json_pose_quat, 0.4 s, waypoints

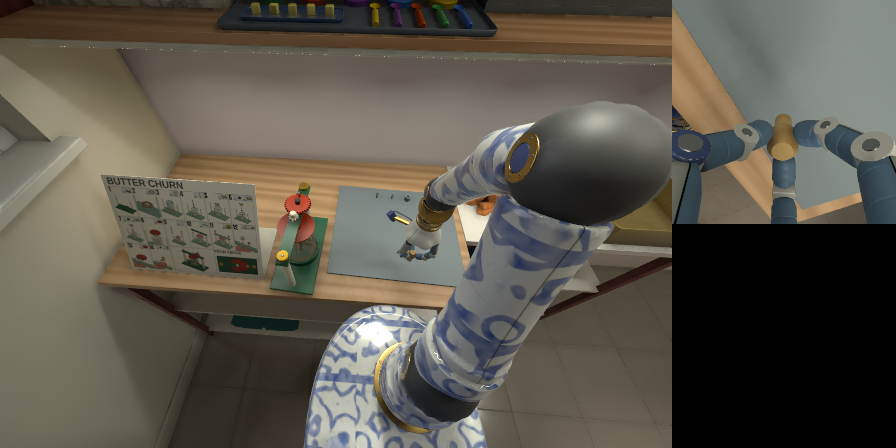R 387 -40 91, 0 0 -100, 53 -85 0, 18, tips 0 -18 145, 14 8 145, -15 9 145. Base. Camera 13 156 737, 58 4 -81, 7 -100 0
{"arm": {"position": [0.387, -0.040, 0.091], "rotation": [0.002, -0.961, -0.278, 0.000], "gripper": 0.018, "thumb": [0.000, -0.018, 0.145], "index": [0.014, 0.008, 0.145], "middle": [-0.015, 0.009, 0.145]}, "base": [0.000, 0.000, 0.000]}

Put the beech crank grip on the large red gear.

{"arm": {"position": [0.426, 0.081, 0.157], "rotation": [0.006, -0.900, -0.436, 0.004], "gripper": 0.003, "thumb": [0.000, -0.012, 0.143], "index": [0.006, 0.004, 0.142], "middle": [-0.007, 0.004, 0.142]}}
